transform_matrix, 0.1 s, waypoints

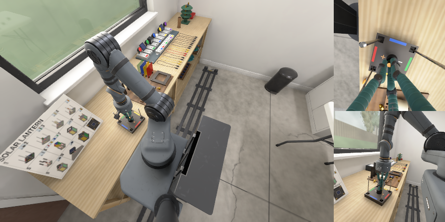R 387 -161 72, 0 1 -100, 61 79 0, 12. Base. Camera -31 107 841, 23 -48 -85, -90 -43 0
matrix: -0.791 0.612 -0.004 0.387 0.612 0.791 0.008 -0.161 0.008 0.003 -1.000 0.072; gripper: 0.012
base: 0.000 0.000 0.000

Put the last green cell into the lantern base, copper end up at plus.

matrix: -0.784 0.620 -0.001 0.387 0.620 0.784 0.000 -0.161 0.001 -0.001 -1.000 0.071; gripper: 0.000
base: 0.000 0.000 -0.001
